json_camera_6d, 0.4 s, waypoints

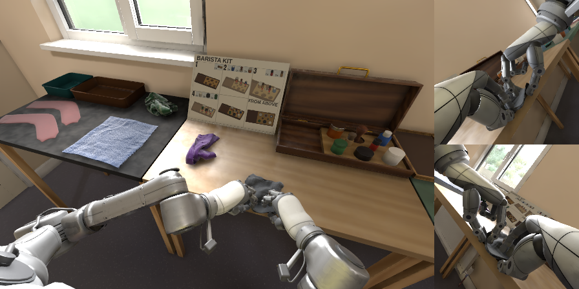R 155 193 578, -13 30 94, -21 -94 27, 15, tips 16 35 134, 25 66 135, 7 66 135, -11 44 71. L 92 184 592, 44 45 78, -72 70 0, 0, tips 18 -45 133, 25 -62 135, 6 -59 134, -11 -47 60. Base. Head 17 41. Camera 548, 0 -75 -66
{"right": {"position": [0.155, 0.193, 0.578], "rotation": [-0.969, 0.161, -0.188, -0.208, -0.941, 0.268], "gripper": 0.015, "thumb": [0.016, 0.035, 0.134], "index": [0.025, 0.066, 0.135], "middle": [0.007, 0.066, 0.135], "ring": [-0.011, 0.044, 0.071]}, "left": {"position": [0.092, 0.184, 0.592], "rotation": [0.539, 0.558, -0.631, -0.718, 0.696, 0.002], "gripper": 0.000, "thumb": [0.018, -0.045, 0.133], "index": [0.025, -0.062, 0.135], "middle": [0.006, -0.059, 0.134], "ring": [-0.011, -0.047, 0.060]}, "base": [0.000, 0.000, 0.000], "head": [0.299, 0.722]}

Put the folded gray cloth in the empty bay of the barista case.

{"right": {"position": [0.156, 0.196, 0.577], "rotation": [-0.969, 0.161, -0.188, -0.209, -0.941, 0.268], "gripper": 0.003, "thumb": [0.017, 0.040, 0.134], "index": [0.025, 0.058, 0.135], "middle": [0.007, 0.058, 0.135], "ring": [-0.011, 0.044, 0.071]}, "left": {"position": [0.092, 0.184, 0.593], "rotation": [0.539, 0.558, -0.630, -0.719, 0.695, 0.001], "gripper": 0.000, "thumb": [0.019, -0.062, 0.126], "index": [0.023, -0.051, 0.131], "middle": [0.006, -0.051, 0.130], "ring": [-0.011, -0.047, 0.060]}, "base": [0.000, 0.000, 0.000], "head": [0.298, 0.722]}
